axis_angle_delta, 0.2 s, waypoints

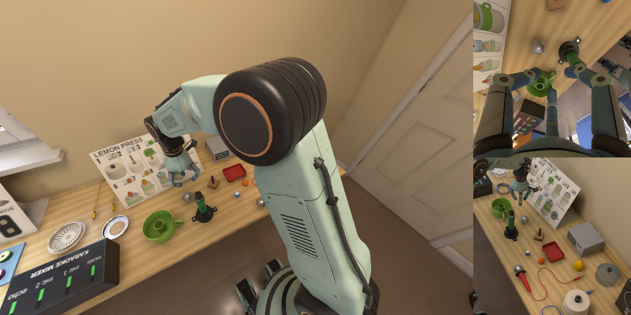R 466 177 230, 1 0 -100, -100 -5 -1, 42, tips 0 -28 146, 27 15 146, -24 14 146. Base. Camera 45 172 734, 61 -33 -72, -47 -88 0

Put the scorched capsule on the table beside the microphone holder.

position: -4.5 -1.8 -0.4; rotation: -0.37 0.90 0.22 0.3; gripper: 4.2; thumb: 0.0 -0.1 -0.1; index: -0.1 -0.1 0.1; middle: 0.0 0.1 0.1
base: -0.1 0.0 0.0
